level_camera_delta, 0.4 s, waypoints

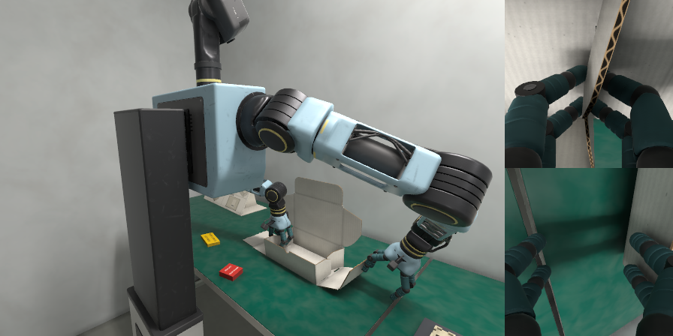R 373 465 675, -30 88 37, -56 -48 68, 79, tips 19 -48 131, 19 47 131, -19 46 131, -19 -50 131. L 109 489 945, 11 99 9, -66 1 75, 0, tips 18 5 129, 19 -7 131, -19 -6 130, -19 5 129. Base. Camera 1337, 0 19 98, 100 2 0

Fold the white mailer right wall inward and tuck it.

R423460548516499514486t500507495i500492491m500493490r500512489 L499514503499500502500t501479487i500533476m500536474r500467477 B500500500
